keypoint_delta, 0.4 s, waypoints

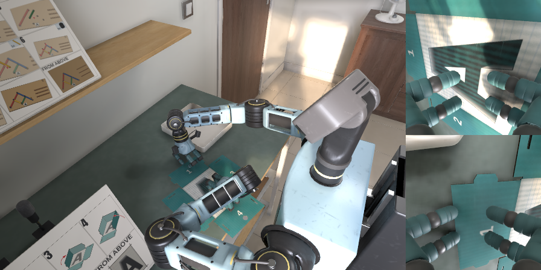R -78 857 750, 20 96 -20, 66 -29 -69, 30, tips 19 -25 110, 19 22 109, -19 21 109, -19 -25 110. L 28 850 597, -39 85 34, 65 52 -56, 29, tips 19 23 109, 19 -22 109, -19 -22 109, -19 23 109. Base. Camera 1658, -2 67 74, 100 3 0

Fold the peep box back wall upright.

R501502499511494488490503509t500507497i500492498m500492498r500510496 L500506500502502498495495504t500506503i500500500m500500500r500505503 B500500500
